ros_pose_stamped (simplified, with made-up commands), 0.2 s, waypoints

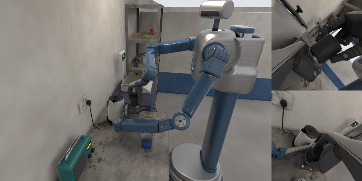R 607 257 231, 1 0 -100, 77 -64 1, 62, tips 21 25 177, 34 108 178, 9 108 178, -14 58 81, -31 59 73. L 559 213 143, -82 -57 -2, -57 82 -4, 0, tips 23 -48 170, 29 -74 173, 6 -64 170, -17 -73 172, -39 -125 156. Camera 406 1387 869, 15 -89 -44, -98 -17 0
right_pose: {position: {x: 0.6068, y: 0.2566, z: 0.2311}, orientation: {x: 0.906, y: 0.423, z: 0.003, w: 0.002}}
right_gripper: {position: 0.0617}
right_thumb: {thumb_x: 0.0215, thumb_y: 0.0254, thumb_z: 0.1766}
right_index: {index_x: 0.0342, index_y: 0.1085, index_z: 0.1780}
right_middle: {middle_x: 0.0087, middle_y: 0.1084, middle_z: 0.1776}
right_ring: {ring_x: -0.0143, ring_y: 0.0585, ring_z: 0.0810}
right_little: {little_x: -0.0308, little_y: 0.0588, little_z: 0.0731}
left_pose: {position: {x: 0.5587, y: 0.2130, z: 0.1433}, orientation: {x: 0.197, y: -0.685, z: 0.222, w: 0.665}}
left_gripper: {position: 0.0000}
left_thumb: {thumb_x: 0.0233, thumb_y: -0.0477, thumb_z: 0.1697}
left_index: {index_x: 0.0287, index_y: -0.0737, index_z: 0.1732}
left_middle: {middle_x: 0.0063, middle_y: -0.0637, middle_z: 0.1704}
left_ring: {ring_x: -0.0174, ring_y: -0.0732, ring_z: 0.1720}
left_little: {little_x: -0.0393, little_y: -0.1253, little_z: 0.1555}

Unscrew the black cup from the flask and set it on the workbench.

right_pose: {position: {x: 0.6063, y: 0.2567, z: 0.2308}, orientation: {x: 0.880, y: 0.474, z: 0.002, w: 0.002}}
right_gripper: {position: 0.0465}
right_thumb: {thumb_x: 0.0272, thumb_y: 0.0828, thumb_z: 0.1566}
right_index: {index_x: 0.0308, index_y: 0.0763, index_z: 0.1700}
right_middle: {middle_x: 0.0075, middle_y: 0.0782, middle_z: 0.1676}
right_ring: {ring_x: -0.0147, ring_y: 0.0597, ring_z: 0.0804}
right_little: {little_x: -0.0302, little_y: 0.0586, little_z: 0.0729}
left_pose: {position: {x: 0.5578, y: 0.2134, z: 0.1421}, orientation: {x: 0.198, y: -0.682, z: 0.226, w: 0.667}}
left_thumb: {thumb_x: 0.0246, thumb_y: -0.0763, thumb_z: 0.1600}
left_index: {index_x: 0.0280, index_y: -0.0521, index_z: 0.1641}
left_middle: {middle_x: 0.0065, middle_y: -0.0629, middle_z: 0.1695}
left_ring: {ring_x: -0.0172, ring_y: -0.0677, ring_z: 0.1697}
left_little: {little_x: -0.0362, little_y: -0.1242, little_z: 0.1555}
